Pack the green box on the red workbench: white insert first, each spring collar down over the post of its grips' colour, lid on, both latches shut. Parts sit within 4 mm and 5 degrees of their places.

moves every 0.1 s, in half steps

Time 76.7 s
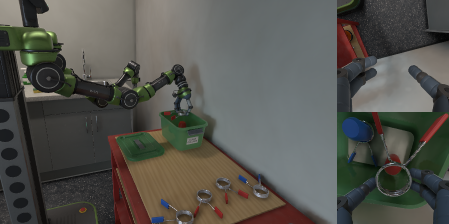C519 R526609557499600499433500574051t500466644i512535646m488533646e448577520 L439614677500600499497501600053t500536646i512465647m488465647e386608613

R503588500
R500570500
R498560497
R498554497
R496556495
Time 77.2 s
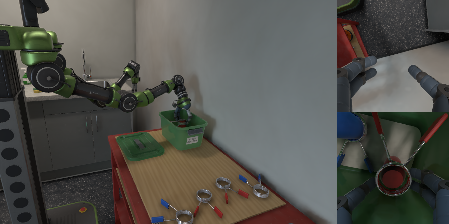C519 R526623557500600499433500574051t500466644i512535646m488533646e446581519 L439614677500600499497501600053t500536646i512465647m488465647e386608613

R496560495
R495562496
R494564495
R494562495
R494554495
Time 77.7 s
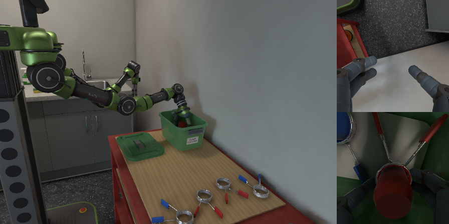C519 R526635557499600499433500575051t500466644i512535646m488533646e445584518 L439614677500600499497501600053t500536646i512465647m488465647e386608613

R496540495
R498524497
hold
hold
hold
hold
